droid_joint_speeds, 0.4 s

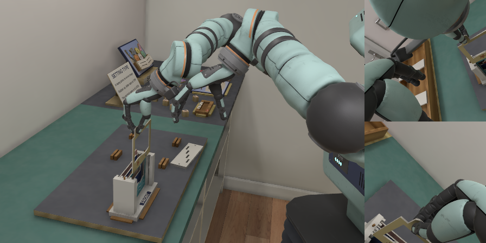R joints 123 52 -96 93 109 -97 122, 584 -124 248, 3 1 -100, 91 -42 3, 0, tips 13 34 104, 17 44 104, 4 45 105. L joints 122 42 -67 101 124 -120 126, 461 -14 327, 0 0 -100, -100 0 0, 81, tips 13 10 103, 18 -89 104, 3 -90 105. Torso joints 223. Base. Camera 624 697 622, -16 -91 -39, -99 15 6

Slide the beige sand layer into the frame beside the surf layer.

[-0.06, -0.01, -0.02, 0.06, -0.09, 0.06, 0.06, 1.00, 0.000, 0.000, 0.000, 0.000, 0.000, 0.000, 0.000, 0.000, 0.000, 0.00, 0.00, 0.00, 0.00, 0.00, 0.00, 0.00, 0.00, 0.000, 0.000, 0.000, 0.000, 0.000, 0.000, 0.000, 0.000, 0.000, 0.000, 0.000, 0.000, 0.000]
